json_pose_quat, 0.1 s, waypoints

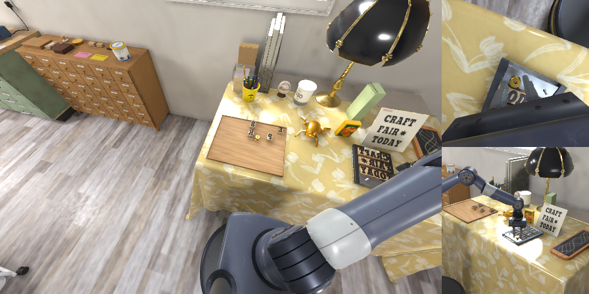R 473 -479 52, 0 -1 -100, -57 82 -1, 33. Base. Camera 10 170 751, 54 15 -83, 26 -96 0
{"arm": {"position": [0.473, -0.479, 0.052], "rotation": [0.001, 0.300, -0.954, 0.003], "gripper": 0.033}, "base": [0.000, 0.000, 0.000]}

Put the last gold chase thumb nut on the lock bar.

{"arm": {"position": [0.474, -0.471, 0.066], "rotation": [0.000, 0.300, -0.954, 0.004], "gripper": 0.036}}
